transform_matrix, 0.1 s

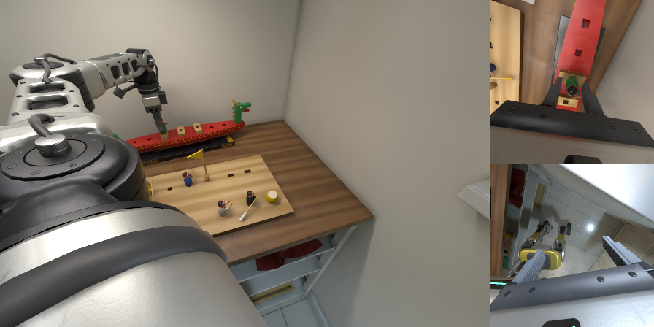R 280 -210 404, 0 0 -100, 30 -95 0, 110. L 231 737 127, -1 0 -100, 29 96 0, 38. Base. Head 52 42. Camera 92 66 481, 46 59 -66, 78 -62 0
right matrix: 0.955 0.298 0.000 0.280 0.298 -0.955 -0.002 -0.210 0.000 0.002 -1.000 0.404; gripper: 0.110
left matrix: -0.957 0.290 -0.014 0.231 0.290 0.957 0.002 0.737 0.014 -0.002 -1.000 0.127; gripper: 0.038
base: 0.000 0.000 0.000
head: 0.900 0.726

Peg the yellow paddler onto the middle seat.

right matrix: 0.955 0.298 0.001 0.280 0.298 -0.955 -0.002 -0.210 0.000 0.002 -1.000 0.404
left matrix: -0.957 0.290 -0.015 0.225 0.290 0.957 0.001 0.726 0.015 -0.003 -1.000 0.163
